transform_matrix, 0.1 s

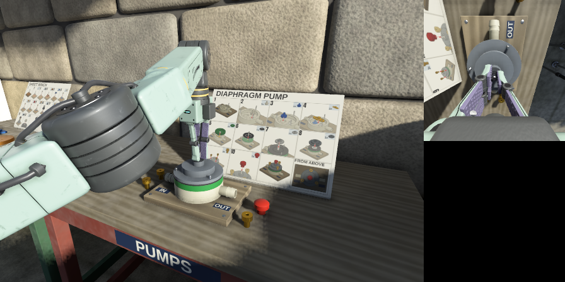R 823 -112 132, 0 0 -100, -100 -4 0, 10. Base. Camera 322 -442 372, 82 47 -33, 49 -87 -1
matrix: 0.042 -0.999 0.000 0.823 -0.999 -0.042 -0.001 -0.112 0.001 0.000 -1.000 0.132; gripper: 0.010
base: 0.000 0.000 0.000

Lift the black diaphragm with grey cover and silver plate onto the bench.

matrix: 0.044 -0.999 0.001 0.823 -0.999 -0.044 0.000 -0.111 0.001 -0.001 -1.000 0.146; gripper: 0.000
